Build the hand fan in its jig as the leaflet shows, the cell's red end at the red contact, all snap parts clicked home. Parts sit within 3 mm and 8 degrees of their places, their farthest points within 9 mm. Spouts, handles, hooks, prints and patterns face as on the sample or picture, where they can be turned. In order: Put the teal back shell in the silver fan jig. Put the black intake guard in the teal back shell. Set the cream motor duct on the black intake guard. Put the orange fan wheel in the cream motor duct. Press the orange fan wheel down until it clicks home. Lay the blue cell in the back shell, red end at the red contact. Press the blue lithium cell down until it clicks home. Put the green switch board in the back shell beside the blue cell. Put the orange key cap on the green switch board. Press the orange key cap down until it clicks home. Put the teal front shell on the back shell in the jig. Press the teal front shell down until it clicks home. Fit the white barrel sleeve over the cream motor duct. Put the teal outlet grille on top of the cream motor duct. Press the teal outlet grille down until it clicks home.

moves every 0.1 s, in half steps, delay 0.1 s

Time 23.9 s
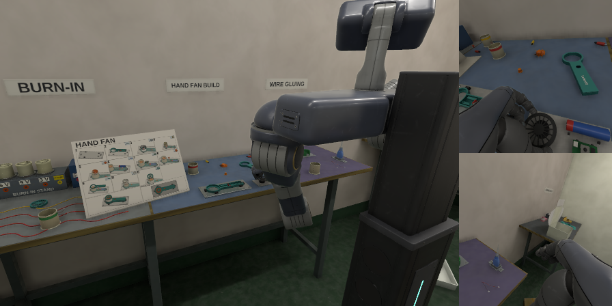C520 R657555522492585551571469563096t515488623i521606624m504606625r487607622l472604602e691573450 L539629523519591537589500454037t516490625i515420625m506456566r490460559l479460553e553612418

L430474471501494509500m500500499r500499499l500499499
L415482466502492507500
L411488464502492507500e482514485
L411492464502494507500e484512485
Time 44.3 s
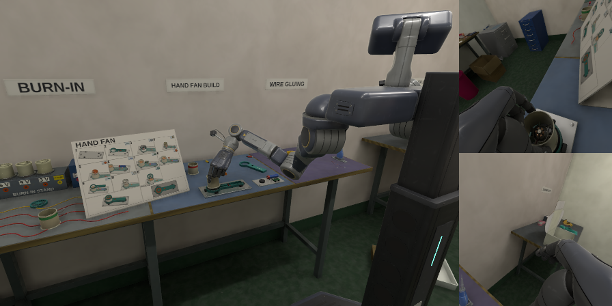C520 R698555559492585552572469563096t515488623i521606624m504606625r487607622l472604602e731573486 L480621500473596510534500594033t515489625i515425625m506455563r490457556l478458551e566596480

L496508499
hold
L494498500500500500500
L494498500
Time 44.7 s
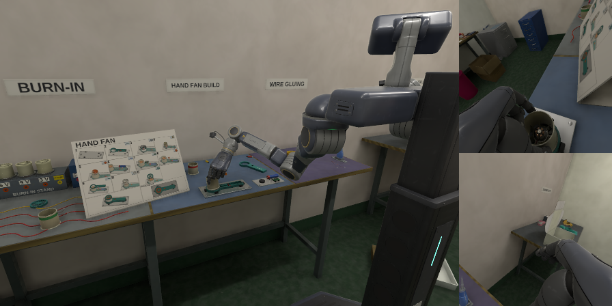C520 R698555559492585552572469563096t515488623i521606624m504606625r487607622l472604602e731573486 L479623500473596510534500594033t515489625i515425625m506455563r490457556l478458551e565597480

L499500497504500508500
L507504494506500517500
L511504493506500519500
L508504495506500517500
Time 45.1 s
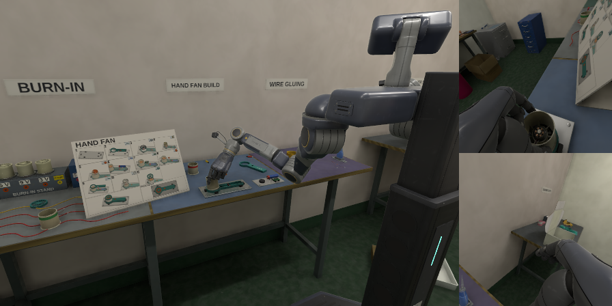C520 R698555559492585551572469563096t515488623i521606624m504606625r487607622l472604602e731573486 L479623500464592512534501594033t515489625i515425625m506455563r490457556l478458551e569601477

L506506496
L503510497500500500500
hold
hold
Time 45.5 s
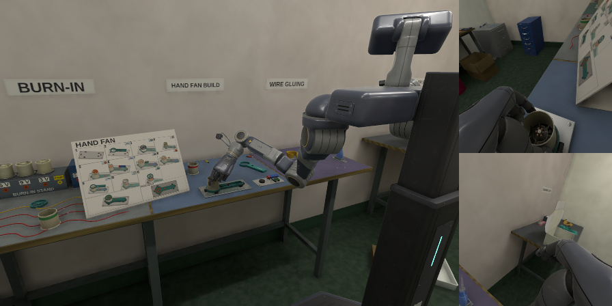C520 R698555559492585552572469563096t515488623i521606624m504606625r487607622l472604602e731573486 L480624500460591514534501594033t515489625i515425625m506455563r490457556l478458551e571603475

hold
L499502497t500492499i500508499
Lt499500500i500500501
Lt500501500i500498500
L499500497t500502500i500497500
L499490497t500503500i500497499
L499476497t500508500i500490500m500501503r500501502l500501501
L500460500t500509500i500487500m500500506r500504503l500502505
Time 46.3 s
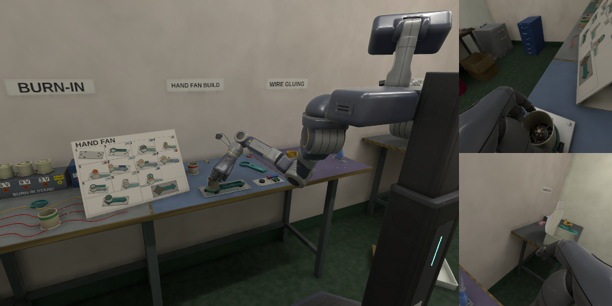C520 R697555559492585551572469563096t515488623i521606624m504606625r487607622l472604602e731573486 L480624500461591513534501594038t515491624i515422626m506455563r490457556l478458551e570602475

L500448506503504499500t500505500i500489500m500500506r500502506l500501504
L502456529503518497500m500500506r500501504l501502504
L506470553505532498500m500501505r500500503l501501504
L506482569504536500500m500501504r500500502l501501504e511486511
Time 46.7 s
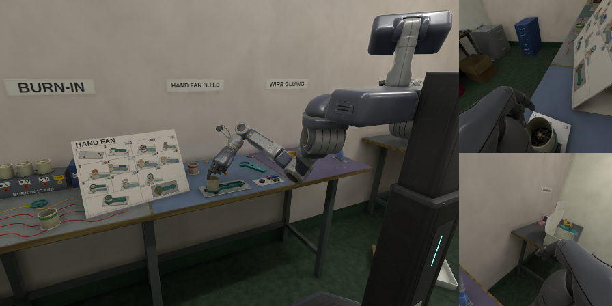C520 R698555559492585552572469563096t515488623i521606624m504606625r487607622l472604602e731573486 L481614505463591519542499591051t515499624i515409625m506456571r490460561l478461556e570599479

L507488573502538501500m500500503r500500502e508486512
L509494574500538500500r500500502e505490508
L509496574499538502500r500500502l500500501
L508498576499538504500r500500502
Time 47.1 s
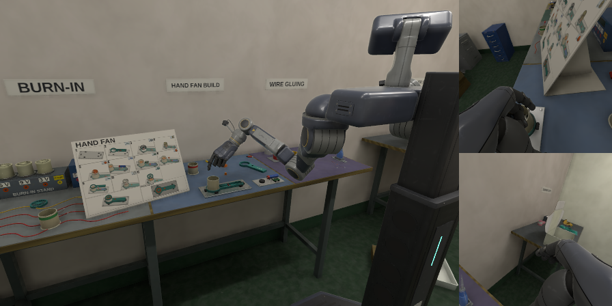C520 R698555559492585552572469563096t515488623i521606624m504606625r487607622l472604602e731573486 L483612522470591529566498575051t515498624i515408625m506456574r490460564l479461559e571596481

L506500575499538504500r500500502
L506502575499538504500
L508504576498538506500
L509506574498538506500
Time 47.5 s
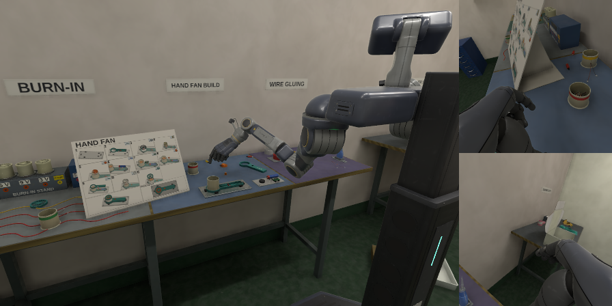C520 R697555559492585552572469563096t515488623i521606624m504606625r487607622l472604602e731573486 L484612537476591534583501555051t515498624i515408625m506456574r490460566l478461560e570595482

L507508573499538504500
L506510575501538503500
L506512575501538503500
L505518572500538500500e482476514
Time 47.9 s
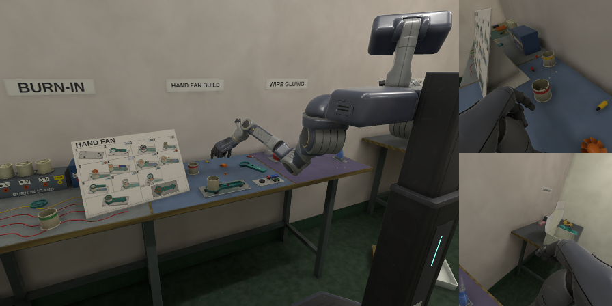C520 R698555559492585552572469563096t515488623i521606624m504606625r487607622l472604602e731573486 L486614555484591538596505529051t515498624i515408625m506456574r490460566l478461560e567592484

L506522570501536496500
L503530565502534494500
L503536555502530494500
L502534535504520495500
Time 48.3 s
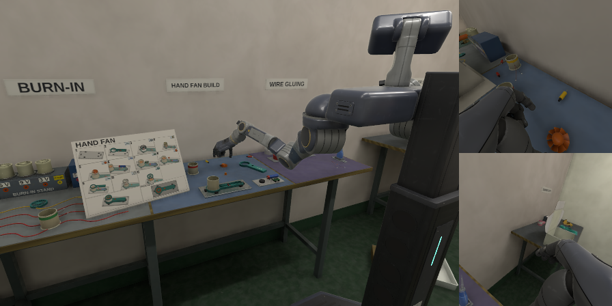C520 R698555559492585552572469563096t515488623i521606624m504606625r487607622l472604602e731573486 L488619571497591541600503502051t515498624i515408625m506456574r490460566l478461560e562587487

L500530517503510497500
L499518504501504498500
hold
hold
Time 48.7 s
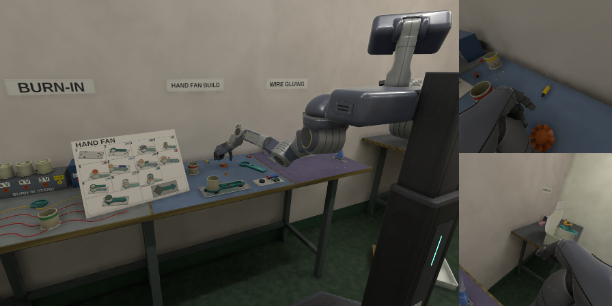C520 R698555559492585552572469563096t515488623i521606624m504606625r487607622l472604602e731573486 L489626577503591542600500491051t515498624i515408625m506456574r490460566l478461560e557585487

hold
hold
L500510496503500499500t500495500i500505500
L500522496
L500528496i500505500
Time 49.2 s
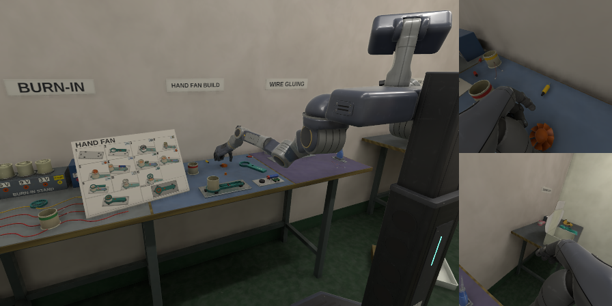C520 R698555559492585552572469563096t515488623i521606624m504606625r487607622l472604602e731573486 L489628577504590543600500491046t515495624i515412625m506456574r490460566l478461560e557586486

L500528496t500496500i500505500
L500524496t500496500i500505500
L499514497t500496500i500505500
L501506498t500496500i500505500
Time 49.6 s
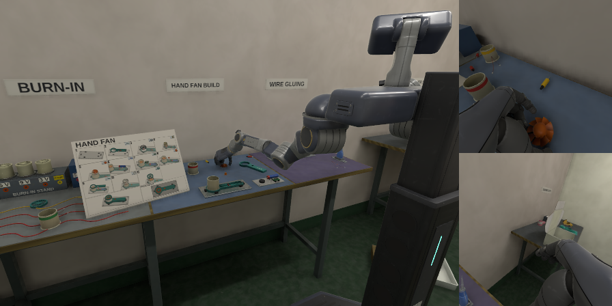C520 R697555559492585552572469563096t515488623i521606624m504606625r487607622l472604602e731573486 L489633576504590543600500491039t515491624i515418625m506456574r490460566l478461560e556587486

Lt500496500i500505500
Lt500496500i500505500
Lt500497500i500505500
L499498497t500496500i500505500
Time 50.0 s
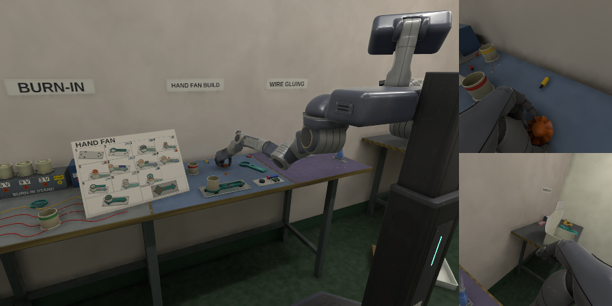C520 R698555559492585552572469563096t515488623i521606624m504606625r487607622l472604602e731573486 L489634576504590543600500491032t515487624i515423626m506456574r490460566l478461560e556588485

Lt500496500i500505500
Lt500496500i500505500
Lt500498500i500502500
Lt500494499i500506499m500500498r500500498l500499499
Lt501493499i501507498m500500497r500500497l501500497
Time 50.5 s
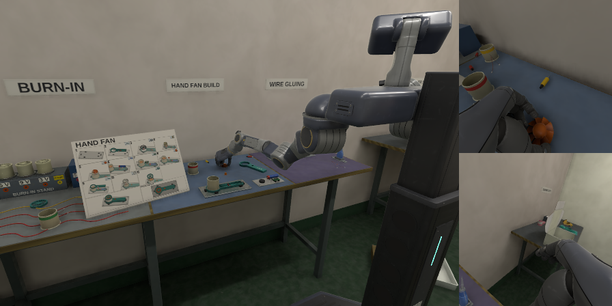C520 R697555559492585552572469563096t515488623i521606624m504606625r487607622l472604602e731573486 L489634576504590543600500491028t515485625i515427626m506456574r490460566l478461559e556587486

Lt501491499i501509498m500500497l501499497
Lm500500497r500500497
L499496497t500491499m500500497r500500497l501500498
L499488497t500492499m500500497l500500498
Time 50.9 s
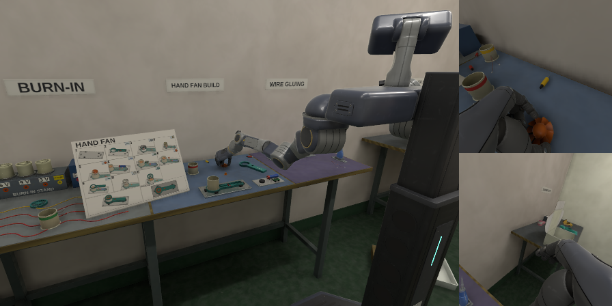C520 R697555559492585552572469563096t515488623i521606624m504606625r487607622l472604602e731573486 L489634577504590543600500491027t515484624i515428625m507456570r490460562l479460556e556587486

L500478496m500500497r500500497l500500498
L501464492
L498450482499500502500m500500497r500499498l500499498
L494440459498496506500
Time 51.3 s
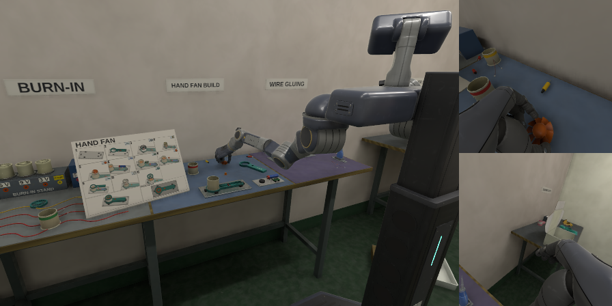C520 R697555559492585551572469563096t515488623i521606624m504606625r487607622l472604602e731573486 L488626575503590543600501492027t515484624i515428625m507456567r490460559l479460554e559587486

L493440433498494510500
L491448415498494512500m500499499r499499499l500499499e544538478
L489460404496492511500
L487472399496492509500
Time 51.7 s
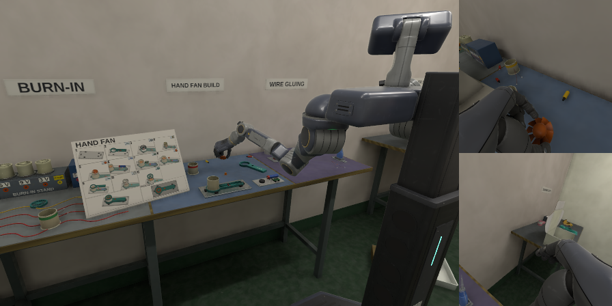C520 R698555559492585552572469563096t515488623i521606624m504606625r487607622l472604602e732573486 L487616561495591541600508496027t515484624i515428625m507456565r490459558l478459552e566593483

L487480399497492507500
L486486396498492506500
L486488394499494502500
L486492394498494499500
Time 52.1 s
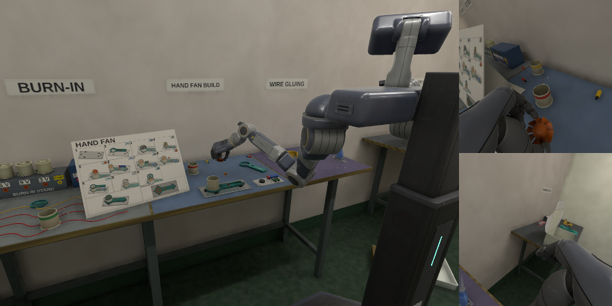C520 R697555559492585551572469563096t515488623i521606624m504606625r487607622l472604602e731573486 L484611536487591539599513502027t515484624i515428625m507455565r490458558l478459552e572605473

L484496396500494496500
L482502395501496492500e499520474
L483506397504496491500e496516477
L485510404505498487500
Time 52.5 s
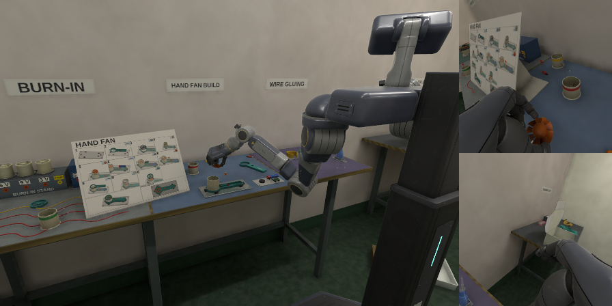C520 R697555559492585551572469563096t515488623i521606624m504606625r487607622l472604602e731573486 L481611516490591540599509505027t515484624i515428625m507455565r490458558l478459552e572609468

L487514416505498487500
L490518441504500489500
L494518466503500493500
L496512483
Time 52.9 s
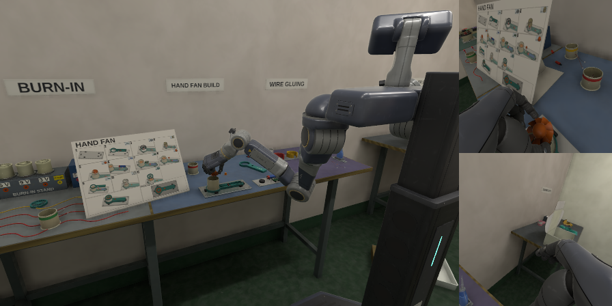C520 R697555558492585552572469563096t515488623i521606624m504606625r487607622l472604602e731573486 L479614501497590543600501506027t515484624i515428625m507455565r490458558l478459552e570612463

hold
hold
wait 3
L501502498
hold
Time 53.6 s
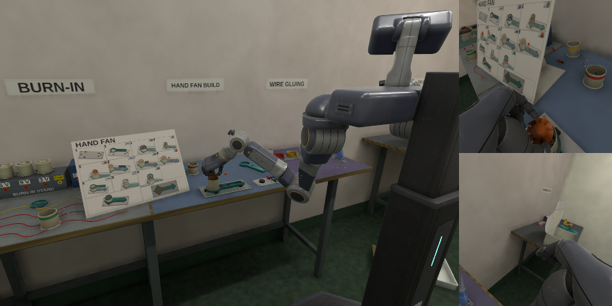C520 R697555559492585552572469563096t515488623i521606624m504606625r487607622l472604602e731573486 L479615500497590543600500506027t515484624i515428625m507455565r490458558l478459552e570613462

hold
hold
L498504499
L497510501
L498514499
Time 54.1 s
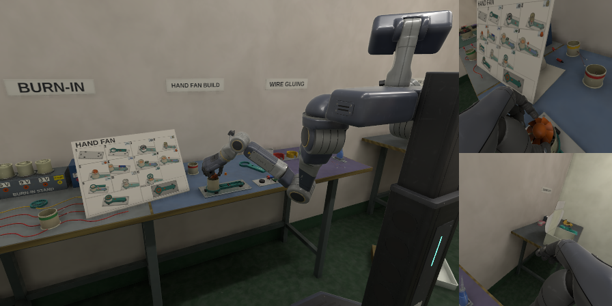C520 R697555559492585552572469563096t515488623i521606624m504606625r487607622l472604602e731573486 L479616500497590543600500506027t515484624i515428625m507455565r490458558l478459552e570613462

L499512497
L499506497501500498500
hold
hold
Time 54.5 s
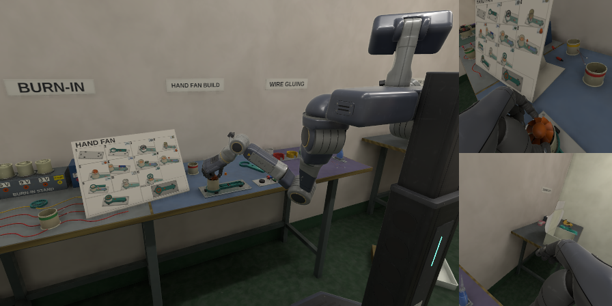C520 R698555558492585552572469563096t515488623i521606624m504606625r487607622l472604602e731573486 L479618500498590543600500506027t515484624i515428625m507455565r490458558l478459552e570613461

L499500497t499494499i500505499r500499500
Lt500498500i500502500r500499500
Lt500501500i500499500r500501500
L501498498t500502500i500498500r500501500
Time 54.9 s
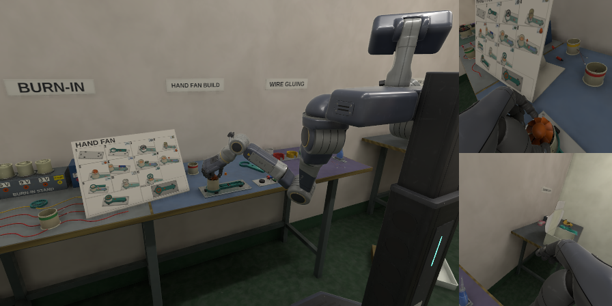C520 R697555559492585551572469563096t515488623i521606624m504606625r487607622l472604602e731573486 L479618500498590543600499506028t515485624i515428625m507455565r490458558l478459552e570613461

L501494498t500503500i500497500
L499490497t500504500i500496500
L499488497t500503500i500494500m500501504r500500502l500501502
L499488497t500501500i500494500m500500506l501503503
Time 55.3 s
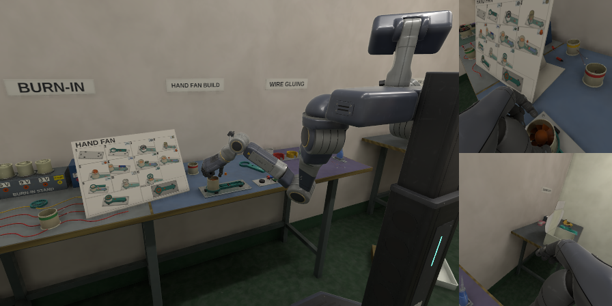C520 R697555559492585552572469563096t515488623i521606624m504606625r487607622l472604602e731573486 L479616500498590543600499506033t515488624i515424625m507455565r490459558l478459552e570613462

L499492497t500499500m500500506r500501506l501502504
Lm500500505l501502503
Lm500501504r500500504l500500502
Lr500500502l500500502
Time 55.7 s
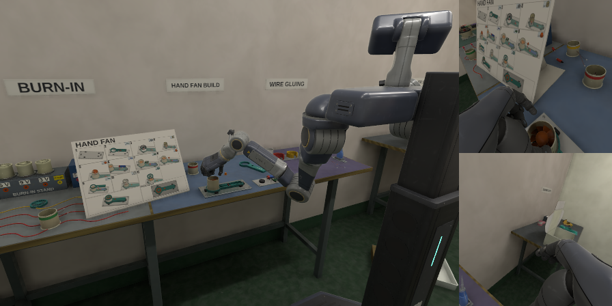C520 R697555559492585552572469563096t515488623i521606624m504606625r487607622l472604602e731573486 L479615500498590543600499506035t515488624i515419625m507456572r490460563l479461557e569612463

Lt500495500i500504500r500500502l500499503
Lt500488500i500512500r500500502
Lt500488500i500512500
Lt500489500i500512500
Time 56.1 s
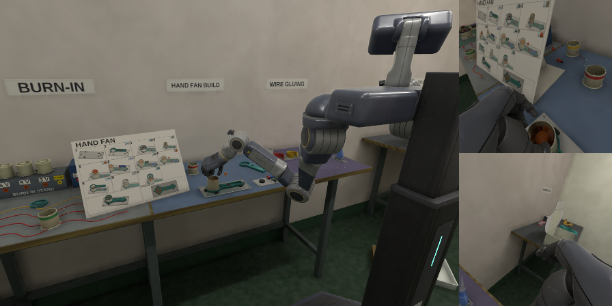C520 R697555559492585552572469563096t515488623i521606624m504606625r487607622l472604602e731573486 L479615500498590543600499506024t515481624i515426625m507457574r490460566l478461560e569612463

Lt500490500i500511500
Lt500490500i500511500
Lt500490500i500505500
Lt500496500i500505500
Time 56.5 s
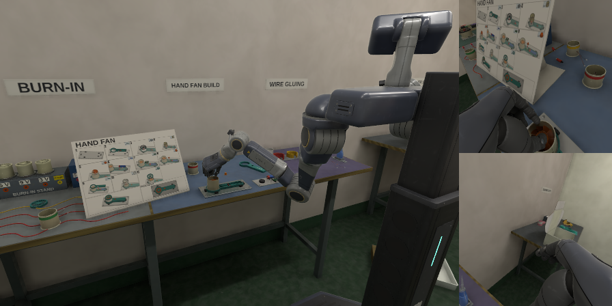C520 R697555559492585552572469563096t515488623i521606624m504606625r487607622l472604602e731573486 L479615500498590543600499506003t515467625i516440625m507457574r490460566l478461560e569612463

Lt500500499i500501500
Lt501496498i501507498r500500499l500500499
Lt500498500i500501500r500501500l501500500
Lt501496499i501504499r500500499l501500499
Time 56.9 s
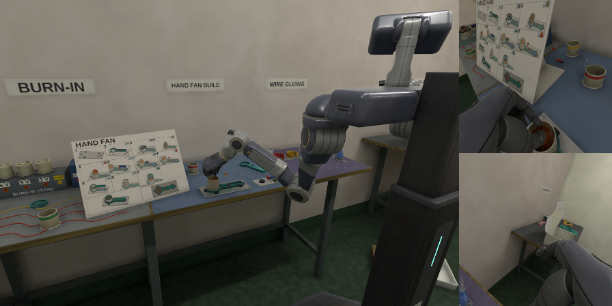C520 R697555559492585552572469563096t515488623i521606624m504606625r487607622l472604602e731573486 L479615500498590543600499506000t515464623i516444625m507457574r490460566l478461559e569612463

Lt500492498i501507498m500500497r500500497l500500498
Lt501488496i502513495l500500497
Lm500500497r500500497
L501502498t500502502i500499502m500500503r500500503l500500502
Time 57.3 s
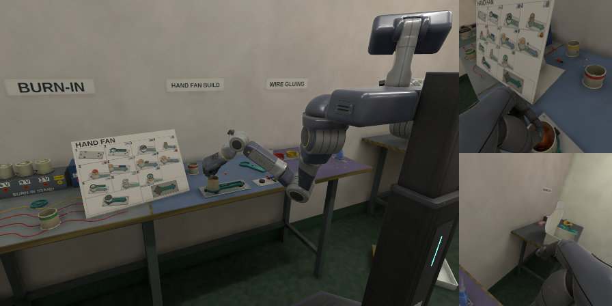C520 R697555559492585552572469563096t515488623i521606624m504606625r487607622l472604602e731573486 L479615500498590543600499506000t515459623i517449624m507457571r490460563l479461557e569612463

L501512498t500500502
L501522496i500500501
L503526497t500497500i500502500
L503526499501500503500t501495498i501506498m500500499r500500499
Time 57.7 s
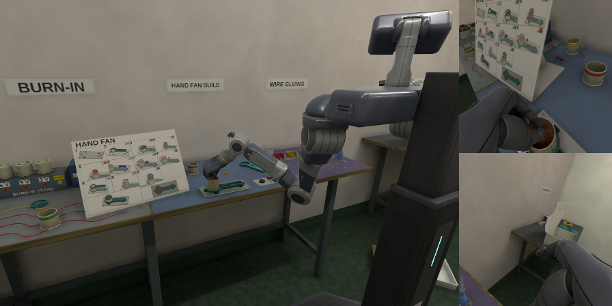C520 R697555559492585551572469563096t515488623i521606624m504606625r487607622l472604602e731573486 L480618500498590543600499506000t515460625i517447626m507457574r490460566l478461559e570613461

L501526498t501490496i502512496m500500497r500500497l501500498
L500528496t500491497i501510497
L497536497t500492498i501509497m500500497r500500497l501500497
L497542497m500500497r500500497
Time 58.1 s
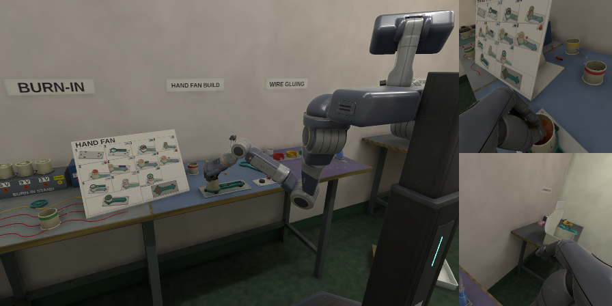C520 R698555558492585552572469563096t515488623i521606624m504606625r487607622l472604602e731573486 L480621500495589545600502506000t516460624i517448626m507457572r490460564l479460558e572616457

L497542497m500500497r500499498l500500498
L499538497
L498530499
L498522499
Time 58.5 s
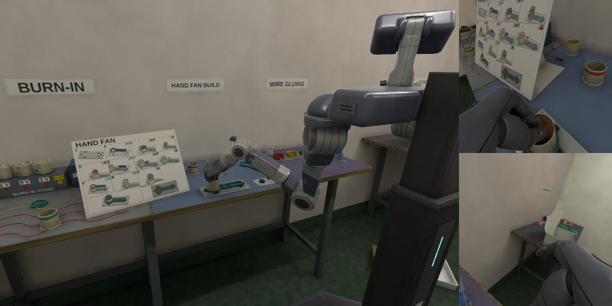C520 R698555558492585552572469563096t515488623i521606624m504606625r487607622l472604602e731573486 L480621500495589546600502506000t518461625i517450625m507457569r490459561l479460555e572616456

L498504499
L498488499
L499480497
L501478496t499496499i500499500m500500501
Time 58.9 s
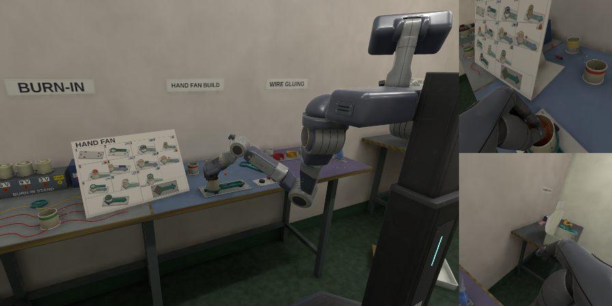C520 R697555559492585551572469563096t515488623i521606624m504606625r487607622l472604602e731573486 L479620500497590544600500506000t516461625i517451625m507457568r490459561l479460555e571615458

L501484496500500500500m500500503r500500502l500500502
Lm500500504r500500503l500500503
Lm500500504r500500503
Lr500500503l500500502
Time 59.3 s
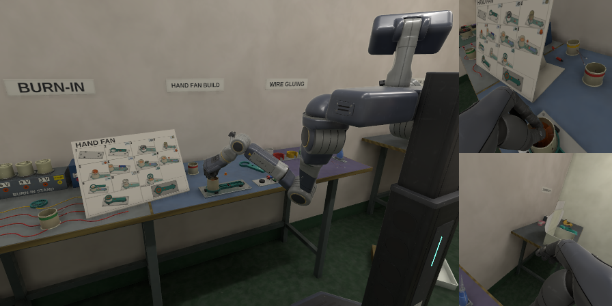C520 R698554559492585552572469563096t515488623i521606624m504606625r487607622l472604602e731573486 L480617500497590543600500506000t516462625i517450625m507457572r490459564l478461558e570614460

hold
hold
L503490499t499496499i499498500m500500501e505494510
L512480502499498502500t499508501i498486503
L533476515497494507500t499529501i498466503
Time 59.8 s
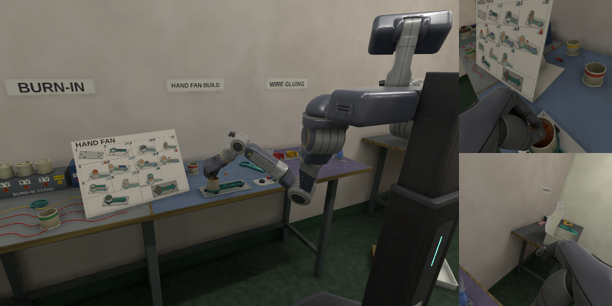C520 R697554559492585552572469563096t515488623i521606624m504606625r487607622l472604602e731573486 L480616500497590543600500506000t515462625i517450625m507457574r490459566l478461559e571613461

L557478526496488511500t500540499i498457500
L577484535494486511500t500534498
L588490539495486507500i500479497
L591494541499486504500t500507499i500489497
